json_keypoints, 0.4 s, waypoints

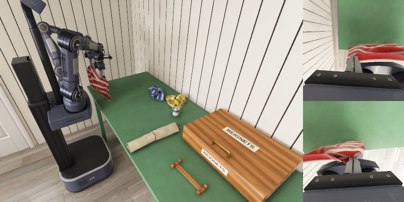R 302 -59 249, -5 0 -100, 0 -100 0, 2. L 300 238 248, -4 0 -100, 1 -100 0, 2. Base. Camera 19 -1288 794, 43 72 -55, 85 -52 -1
{"right": {"points": [307.2, -58.9, 368.6, 301.7, -47.3, 248.8, 301.7, -69.7, 248.7]}, "left": {"points": [305.6, 238.2, 367.6, 300.3, 226.3, 247.7, 300.2, 248.8, 247.6]}, "base": [0.0, 0.0, 0.000]}

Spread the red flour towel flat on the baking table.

{"right": {"points": [316.8, -58.0, 362.6, 310.5, -48.0, 242.8, 310.6, -68.0, 242.8]}, "left": {"points": [314.3, 237.6, 361.8, 308.1, 227.7, 241.9, 308.0, 247.7, 242.0]}, "base": [0.0, -0.1, 0.000]}
